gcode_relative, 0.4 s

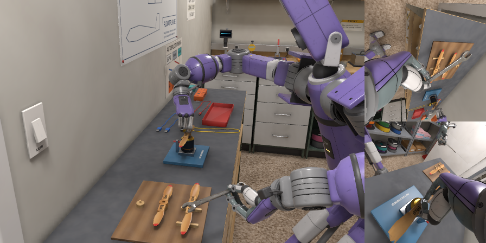R 463 -249 105, 0 0 -100, -5 100 0, 2, tips 19 35 106, 18 58 109, 7 45 63, -10 43 56. L 420 243 150, 43 -90 0, 0 0 100, 0, tips 16 -40 124, 24 -54 125, 6 -53 124, -10 -38 58. Base. Camera 623 916 583, -11 -93 -35, -99 12 1

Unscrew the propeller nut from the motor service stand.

T1 G91 G1 X-2.1 Y1.2 Z0.3 A0.1 B-0.4 C48.1 S0.0
